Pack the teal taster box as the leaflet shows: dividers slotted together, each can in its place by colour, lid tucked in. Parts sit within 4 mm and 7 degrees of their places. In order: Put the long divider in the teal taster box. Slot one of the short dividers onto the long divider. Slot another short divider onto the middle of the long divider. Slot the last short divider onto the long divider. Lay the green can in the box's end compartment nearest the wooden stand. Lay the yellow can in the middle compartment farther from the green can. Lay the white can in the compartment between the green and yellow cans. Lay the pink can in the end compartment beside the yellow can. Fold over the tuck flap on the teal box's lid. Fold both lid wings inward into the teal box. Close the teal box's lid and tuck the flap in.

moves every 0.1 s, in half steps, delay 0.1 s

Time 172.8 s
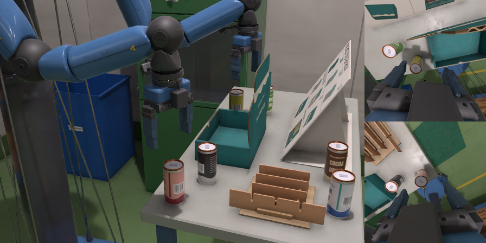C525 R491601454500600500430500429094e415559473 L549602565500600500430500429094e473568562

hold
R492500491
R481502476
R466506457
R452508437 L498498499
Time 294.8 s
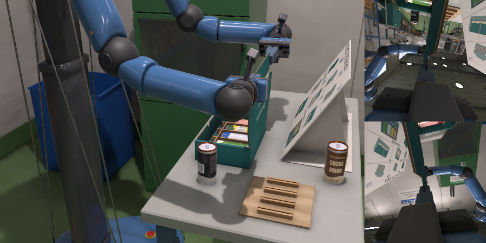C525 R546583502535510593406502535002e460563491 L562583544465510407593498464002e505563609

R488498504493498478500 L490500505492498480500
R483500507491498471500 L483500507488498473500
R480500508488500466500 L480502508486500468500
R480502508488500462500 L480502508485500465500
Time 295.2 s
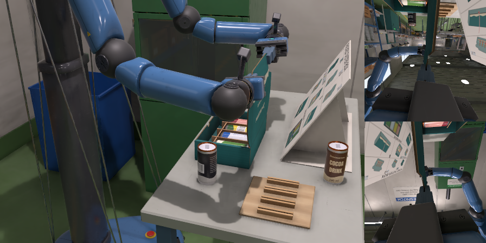C525 R545583502536510593407514535002e457565493 L561583544466510406593486465002e501565610

R480502508488498462500 L480504508483500464500
R480504508490498463500 L480504508483500464500
R481504506490498463500 L483506507483502464500
R483506507490498461500 L483506507483502464500
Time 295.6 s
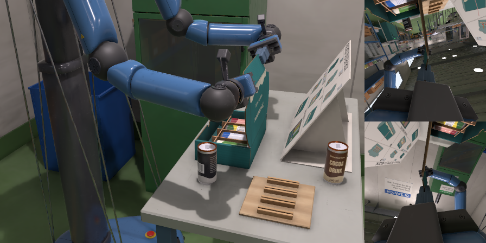C525 R540584504539509591416544532002e452567496 L556584546469509405584456469002e495567611

R483506507490496461500 L483508507483502464500
R483508507490496463500 L483508507482504466500
R483508507490496463500 L483510507482504466500
R483510507490494463500 L483510507482504466500
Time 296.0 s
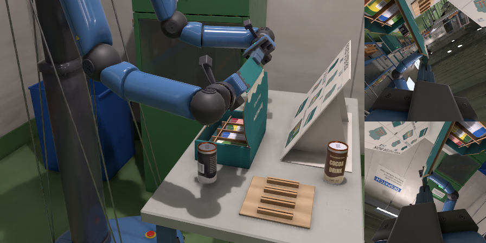C525 R536586505542507591432569526002e448569499 L552586547471507404568431474002e491569612

R483510507490494463500 L483510507482506466500
R485510506490494463500 L483512507482506466500
R485512506490494463500 L485512506484506467500
R485512506490492463500 L485512506484506467500
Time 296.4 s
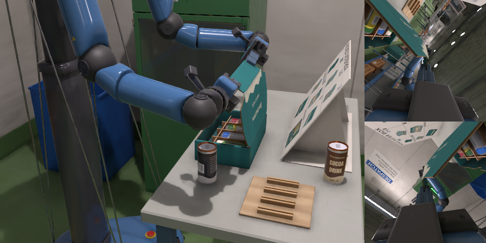C525 R533588507543505590454587517002e445570501 L549588549473505404546413483002e487570613

R488512504489492464500 L488514504485508465500
R490512503489492464500 L490514503485508465500
R493512502487492464500 L492514504485508465500
R496512501487492464500 L495514502486508466500
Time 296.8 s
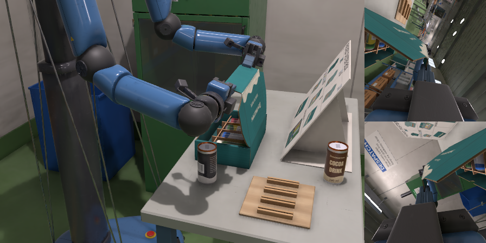C525 R531591508543502590479597508002e444570501 L547591550473502404521402492002e485571613

R497512501487492464500 L497514501486508466500
R500512500487492464500 L497514501486508466500
R500512500485492465500 L497514501489508464500
R500512500485494465500 L500514500489510464500
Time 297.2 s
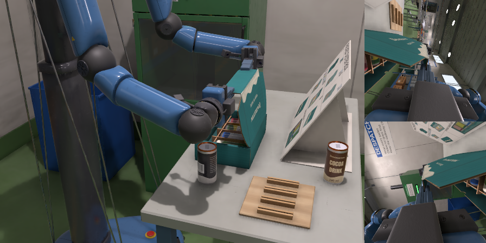C525 R530593508542499591507600498002e445570500 L546593550473499404493400503002e486570613

R502512501485494465500 L500514500489510464500
R503512499485494465500 L500514500489508464500
R503512499485494465500 L500514500489508464500
R504512499482494466500 L503514499491508465500
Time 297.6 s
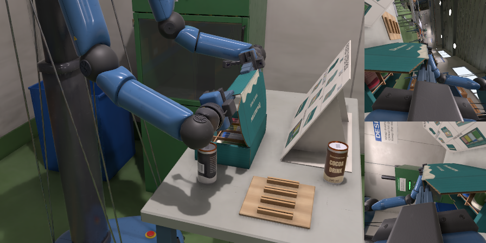C525 R530596508541497591533594488002e447569499 L547596550471497404466407513002e489570613

R505512498482494466500 L503514499491508463500
R505510498482494466500 L503514499491508463500
R505510498481494468500 L505512498493508466500
R505508498483494471500 L505512498494508468500
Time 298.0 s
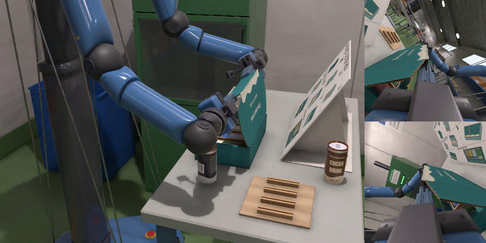C525 R531598507539497592554582480002e450568497 L547598549470496405445419520002e493568612

R504506499486494478500 L503510499498506476500
R503504499489494488500 L500508500501506485500
R500500500496496501500 L498504499505506498500
R500498500501496511538 L497500501509506510538
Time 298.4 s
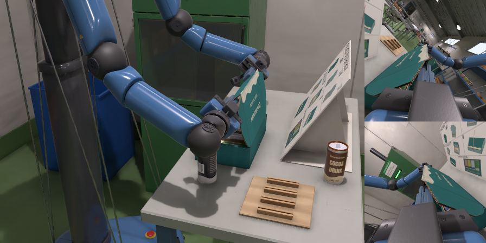C525 R532600507537497593570567474002e452567495 L549599549468496405430434526002e496567612

R500494500505498523500 L497498501514504522500
R500492500508498532500 L498494499517504531500
R500490500511498536500 L498492499517504536500
R500488500513498536500 L500492500517504537500
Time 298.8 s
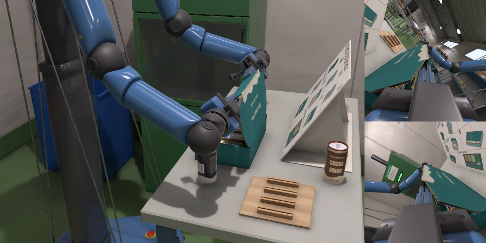C525 R533599507538498592559578478003e451568496 L549598549469497405440423522003e494568612

R503488499513498536500 L503490499515502537500
R504488499514500534500 L503488499513502536500
R504486499514500534500 L503486499513500536500
R503486499513500536500 L504486499514500534500
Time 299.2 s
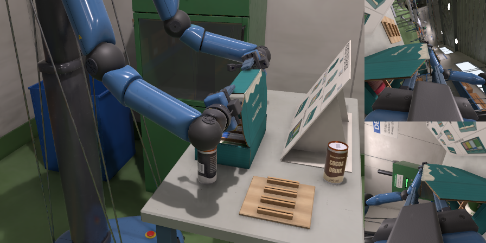C525 R533596507538499593539591486040e451568496 L549596549468498405462409515040e494568612

R503486499513502536500 L504488499514500534500
R504488499514502532500 L505488498514498534500
R505490498511502525500 L503490497510498527500
R505494498507500517500 L503494499505500516500
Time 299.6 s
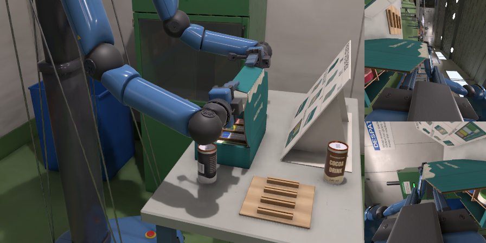C525 R534593506539500592510599496040e450568497 L550593548469500405491400503040e493568612

L502498501504500508500
R500498500501500503500 L500498500501500503500
hold
hold
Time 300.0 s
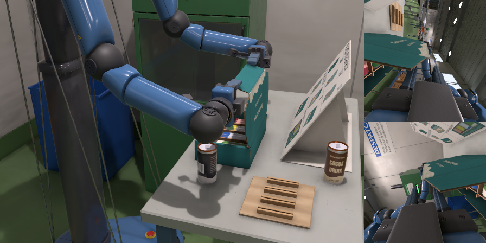C525 R535592506539500592502600499040e450568497 L551592548469500405499400500040e493568612

hold
hold
R491500482 L507500522
R483500463498500499484 L514500545501500498484
R475498445495500496500 L521498562501502492500
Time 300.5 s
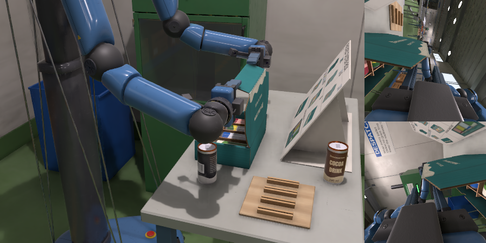C525 R534592505539500592502600499040e450568496 L551592550469500405499400501040e493568613

R472496435490498492500 L523496569503504484500
R479494450482496485500 L518492553505504474500
R488494473475496481500 L507492528507506467500
R494492487472496478500 L502490511507506462500
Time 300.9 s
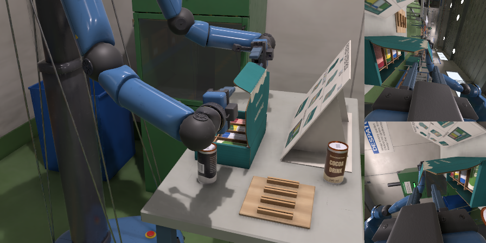C525 R529592493539503592506600494033e450567491 L555592562468504405490400499040e497567616

R496492494472494478500 L502490505507506462500
R498490499471494479500 L501490503509506463500
R500492500471494479500 L502492501509508463500
R502494501471494479500 L504492499506508464500
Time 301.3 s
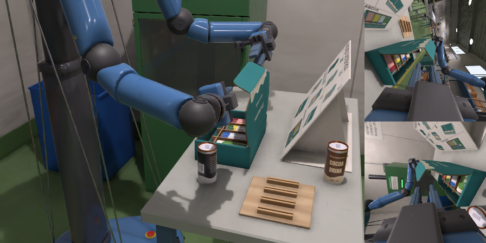C525 R528590491537519591525593471024e449567492 L556590565467521408459409494024e496567616

R503494499471494479500 L506492500506508464500
R503494497473492480500 L506496500508510465500
R504494493473492480500 L509496499508510465500
R505496491471490479500 L513496500508510465500
